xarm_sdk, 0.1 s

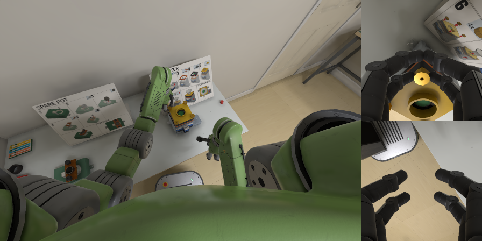R 237 -194 184, 0 0 -100, 95 -32 0, 37, tips 18 -27 146, 18 26 147, -18 26 146, -18 -26 146. L 543 1 160, 0 0 -100, 84 -55 0, 0, tips 19 8 143, 18 -4 142, -18 -17 146, -18 18 147. Base. Camera 95 -11 855, 44 -7 -89, -17 -99 0
right.set_servo_cartesian([237.5, -193.8, 183.9, 179.8, -0.1, 71.1])
right.set_gripper_position(249)
right.move_thumb(18.1, -26.6, 146.0)
right.move_index(18.4, 26.3, 146.5)
right.move_middle(-18.4, 25.9, 146.3)
right.move_ring(-18.4, -25.9, 146.4)
left.set_servo_cartesian([542.8, 0.9, 160.3, -179.9, 0.0, 57.0])
left.set_gripper_position(0)
left.move_thumb(18.7, 7.9, 143.2)
left.move_index(18.4, -4.4, 141.9)
left.move_middle(-18.4, -16.9, 146.1)
left.move_ring(-18.4, 18.1, 146.6)
base.move(0.0, 0.0, 0.0)

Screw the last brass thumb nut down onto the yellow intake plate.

right.set_servo_cartesian([236.9, -193.7, 184.0, 179.8, 0.0, 71.1])
right.set_gripper_position(251)
right.move_thumb(17.9, -27.5, 146.8)
right.move_index(18.4, 26.4, 146.6)
right.move_middle(-18.4, 25.2, 146.4)
right.move_ring(-18.4, -25.3, 146.5)
left.set_servo_cartesian([548.3, -6.2, 160.7, -179.8, 0.0, 29.0])
left.set_gripper_position(62)
left.move_thumb(18.7, 13.8, 145.1)
left.move_index(18.4, -12.5, 145.0)
left.move_middle(-18.4, -13.9, 145.2)
left.move_ring(-18.4, 11.9, 144.6)
base.move(0.1, 0.0, 0.0)
